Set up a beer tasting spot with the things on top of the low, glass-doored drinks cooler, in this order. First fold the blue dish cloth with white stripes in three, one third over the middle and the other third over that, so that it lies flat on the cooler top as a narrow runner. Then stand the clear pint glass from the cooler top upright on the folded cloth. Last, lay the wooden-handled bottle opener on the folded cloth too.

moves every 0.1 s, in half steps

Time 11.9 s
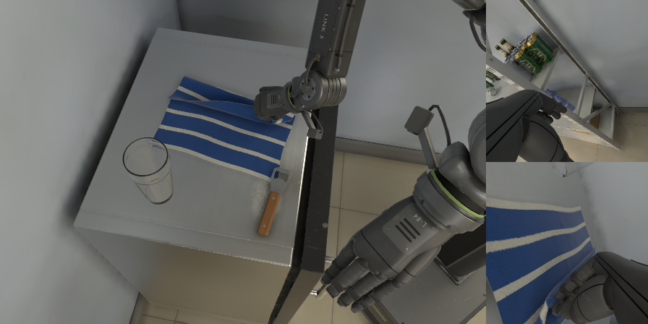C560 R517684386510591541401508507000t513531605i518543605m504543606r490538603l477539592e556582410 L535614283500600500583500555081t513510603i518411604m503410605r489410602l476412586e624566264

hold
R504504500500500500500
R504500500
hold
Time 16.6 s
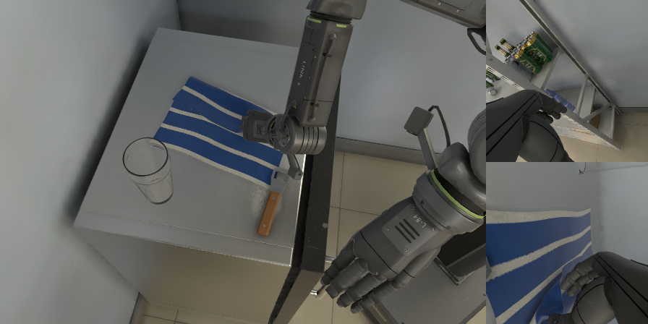C560 R513682375524577559403514521032t512517605i517562605m503562606r490562602l477563592e547587388 L535614283500600500583500555081t513510603i518411604m503410605r489410602l476412586e624566264

R485448457472518520500
R486456455470520522500
R491470457468520523500
R493480460466520523500
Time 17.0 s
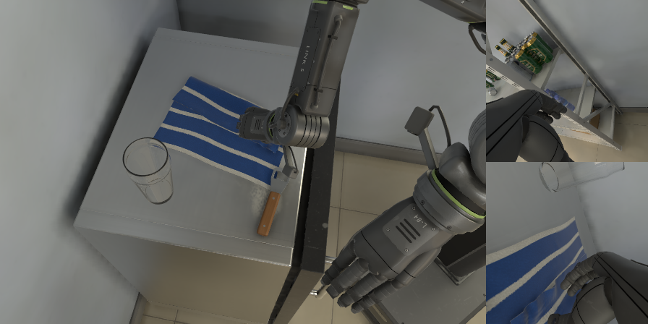C560 R511677368521587545404509528032t512517605i517562605m503562606r490562602l477563592e549583392 L535614283500600500583500555081t513510603i518411604m503410605r489410602l476412586e624566264

R495490460466520523500
R497496460466522523500
R499500460466522525500
R499502460466522525500
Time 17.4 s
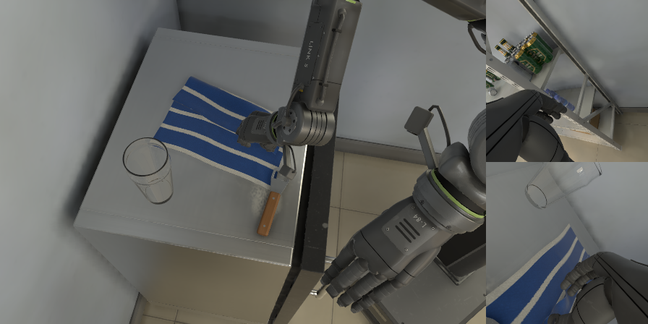C560 R509676361513596524408503539032t512517605i517562605m503562606r490562602l477563592e550583394 L535614283500600500583500555081t513510603i518411604m503410605r489410602l476412586e624566264

R495510456464522525500
R490516455466520523500
R487520457470518520500
R487520463477514516500
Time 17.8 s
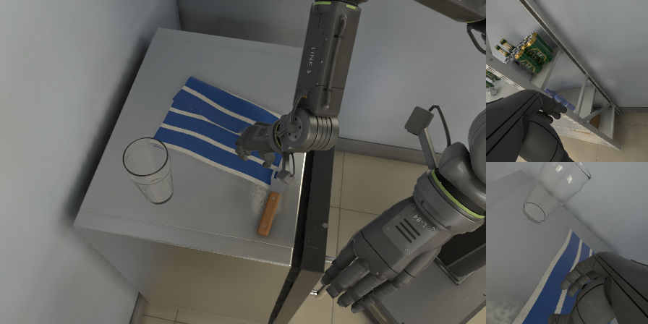C560 R508678354504600507412501548032t512517605i517562605m503562606r490562602l477563592e549586394 L535614283500600500583500555081t513510603i518411604m503410605r489410602l476412586e624566264

R492514475485508511500
hold
hold
hold
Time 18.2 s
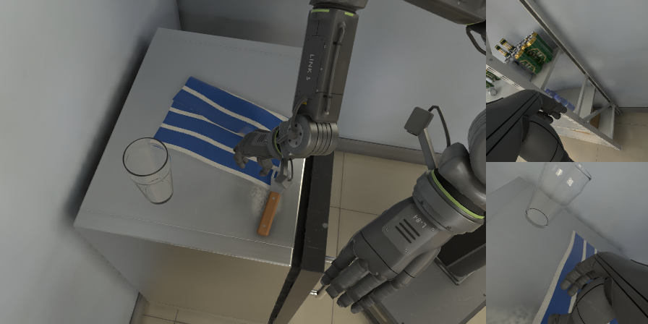C560 R506680351500600500414500551032t512517605i517562605m503562606r490562602l477563592e548588393 L535614283500600500583500555081t513510603i518411604m503410605r489410602l476412586e624566264

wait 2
R502500500500502500500
R504508500500504500500
R508520499500508500500
R510534501500510500500
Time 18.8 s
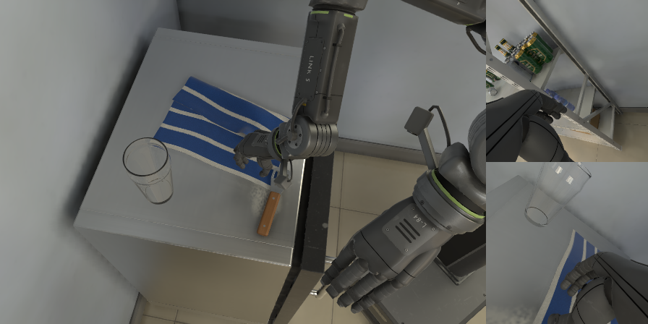C560 R507682351500600500415500552032t512517605i517562605m503562606r490562602l477563592e547588393 L535614283500600500583500555081t513510603i518411604m503410605r489410602l476412586e624566264

R512544501500512500500
R510544501500510500500
R508540501
R506528500
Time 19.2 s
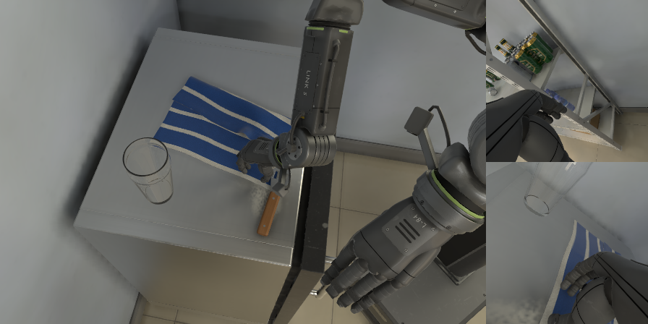C560 R508688351500600500418500557032t512517605i517562605m503562606r490562602l477563592e546592390 L535614283500600500583500555081t513510603i518411604m503410605r489410602l476412586e624566264

R504520500
R504512500
R502508500t500504500i500497500m500496500r500497500l500497500
R500508502t500506500i500495500m500495500r500495500l500494500
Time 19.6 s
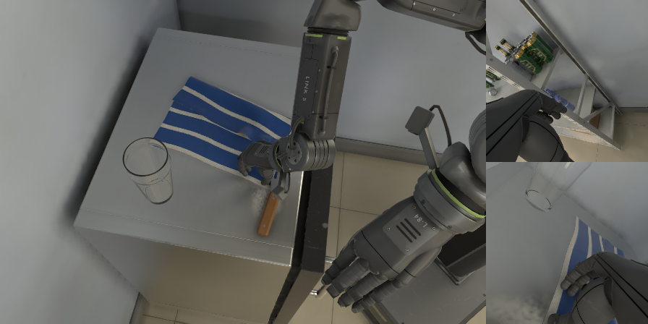C560 R508691351500600500418500557032t512517605i517562605m503561605r490562602l476563592e545594388 L535614283500600500583500555081t513510603i518411604m503410605r489410602l476412586e624566264

R496506504m500495500
R494506506t500505500i500495500m500495500r500495500l500495500
R492506507t500505500i500495500m500495500r500495500l500495500
R493506509i500496500m500495500r500495500l500495500
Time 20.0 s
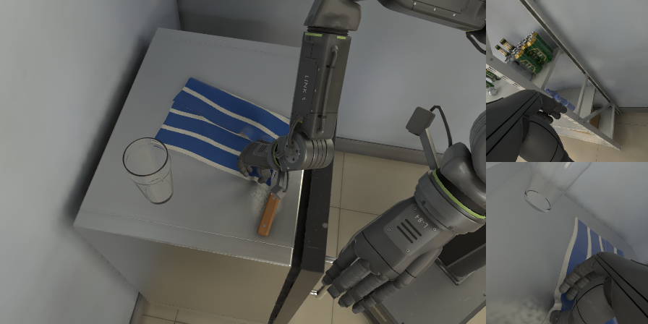C560 R507691352500600500418500557020t512522605i517555605m503555605r490555602l476556592e545594389 L535614283500600500583500555081t513510603i518411604m503410605r489410602l476412586e624566264

R493506509t501505500i500496500m500495500r500495500l501495500
R493504509t501506500i500496500m500495500r500495500l501495500
R493504509i500496500m500495500r500495500l500495500
R493506509t501506499i500496500m500495500r500495500l500495500
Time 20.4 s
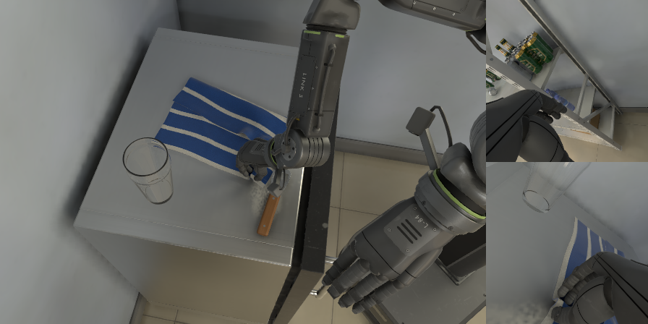C560 R506691353500600499418501557010t512526605i517549605m503548605r490549602l477550592e545594390 L535614283500600500583500555081t513510603i518411604m503410605r489410602l476412586e624566264

R493506509t501506499i501496500m500495500r500495500l500495500
Rt501506500i501497501m500495500r500495500l500495500
R496504504i500497501m500495500r500495500l500495500
Rt501500500i500497500m500495500r500495500l500495500
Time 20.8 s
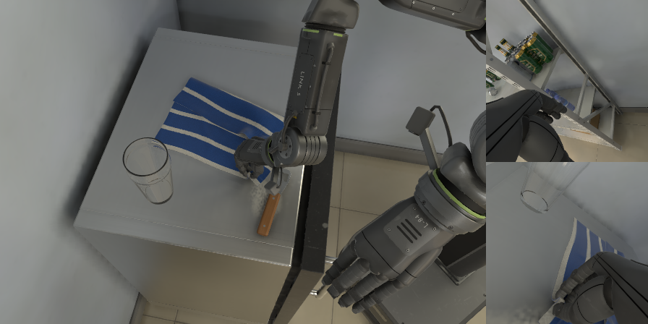C560 R505691353500600499418501557001t512530605i518544605m503543605r490543602l476544592e545594390 L535614283500600500583500555081t513510603i518411604m503410605r489410602l476412586e624566264

Rt500500499i500495499m500495500r500495500l500496500
Ri500495499
hold
Rt501504499i500501500
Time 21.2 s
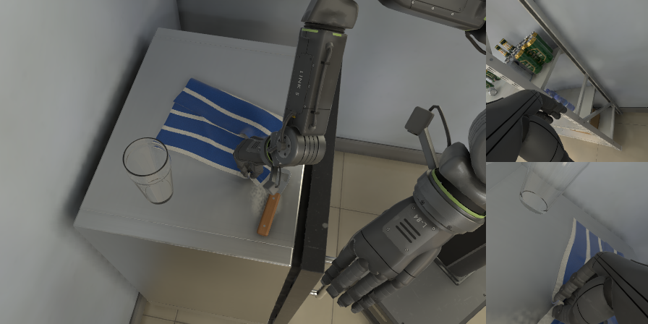C560 R504691354500600500418501557000t512527605i518540605m503539605r489539602l476540592e545594390 L535614283500600500583500555081t513510603i518411604m503410605r489410602l476412586e624566264

Rt501510498i500499499m500499499
R502498502m500498499
R505490510496500502500i500499499
R506482524492500505500
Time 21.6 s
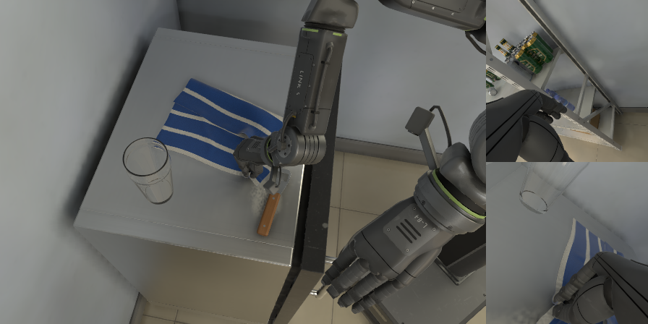C560 R504691354500600499418501557000t512528605i518540605m503539605r490538602l476540592e545594391 L535614283500600500583500555081t513510603i518411604m503410605r489410602l476412586e624566264

R507472538487500509500t501510497i499498499
R508464552481500512500
R505460566473500516500
R504464580465500519500
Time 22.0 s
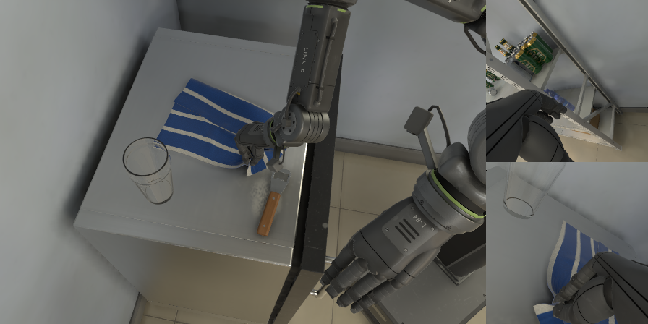C560 R504686361495599490418502557000t512529605i517540605m503539605r490538602l476540592e549592404 L535614283500600500583500555081t513510603i518411604m503410605r489410602l476412586e624566264

R503468590462500521500
R503474594460500521500
R507482584465500519500e606598650
R511492563469500516500e589570605
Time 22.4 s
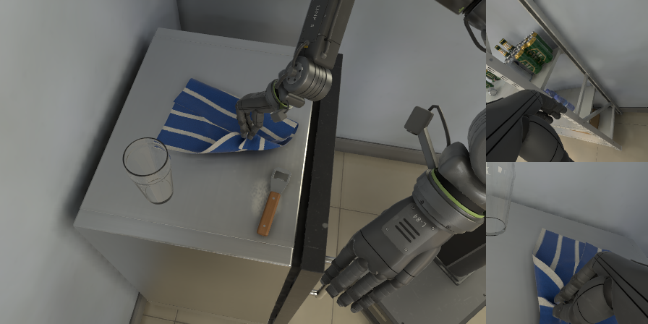C560 R503681375485594470418505557000t512529605i517540605m503539605r490538602l476540592e563602432 L535614283500600500583500555081t513510603i518411604m503410605r489410602l476412586e624566264

R514498547475498512500e558510554
R518496549479498512500e540450521
R525492566485500509500
R530490576488502505500
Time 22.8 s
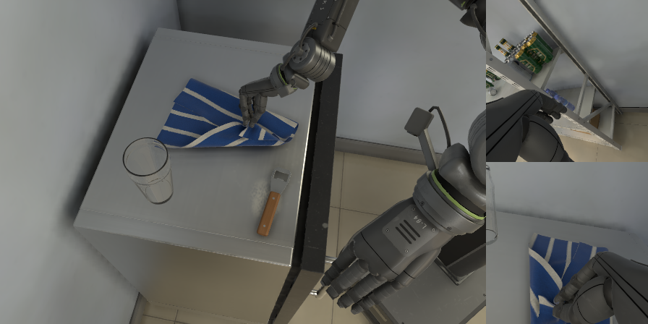C560 R504680381480589459417507555000t512529605i517540605m503538605r490538602l476540592e571599438 L535614283500600500583500555081t513510603i518411604m503410605r489410602l476412586e624566264

R534490574 L504498502
R529492556
hold
hold
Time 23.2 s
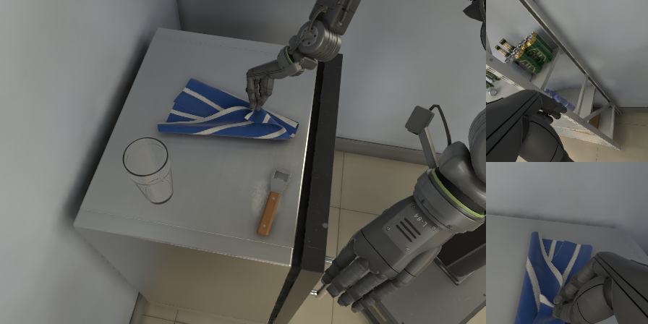C560 R508679392478587455417508555000t512529605i517540605m503538605r490538602l476540592e576590439 L535614283500600500583500555081t513510603i518411604m503410605r489410602l476412586e624566264

R504498504
hold
hold
hold
R516492497
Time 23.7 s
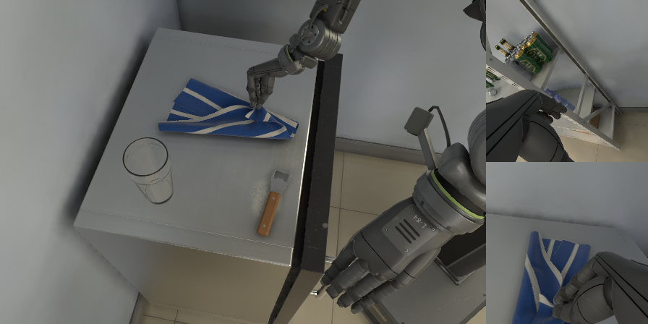C560 R508679393478587456417508555000t512529605i517540605m503538605r490538602l476540592e576589439 L535614283500600500583500555081t513510603i518411604m503410605r489410602l476412586e624566264

R529484492
R547480484e521486508
R558478477e523490510
R558484475e519496511
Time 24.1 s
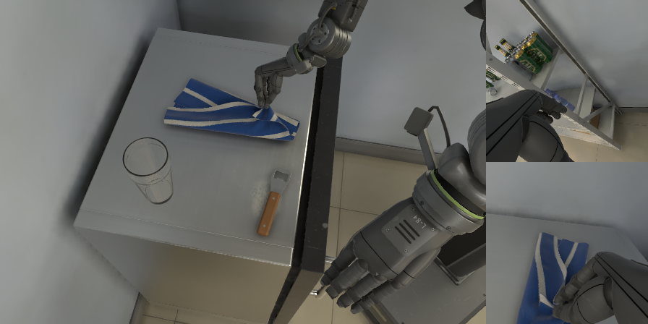C560 R514677391478587456417508555000t512529605i517540605m503538605r490538602l476540592e579587440 L535614283500600500583500555081t513510603i518411604m503410605r489410602l476412586e624566264

R550492476e511498507
R533498481
hold
hold
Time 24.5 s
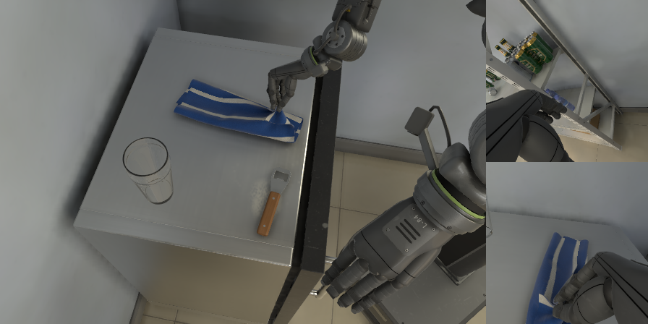C560 R520676388478587456417508556000t512529605i517540605m503538605r490538602l476540592e580587441 L535614283500600500583500555081t513510603i518411604m503410605r489410602l476412586e624566264

hold
Rt501510498
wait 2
Ri500497499
R504498500496500502500m501497499
R508498499489500507500e515514513
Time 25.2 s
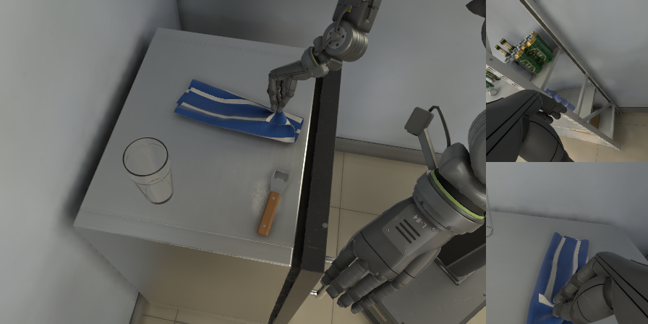C560 R520676388478587455417508555000t512530605i517541605m503539606r490538602l476540592e580587441 L535614283500600500583500555081t513510603i518411604m503410605r489410602l476412586e624566264

R514502499481500510500e526526524
R516508499473500514500e533540532
R516516499469500516500e535550537
R514524501467500517500e537566537
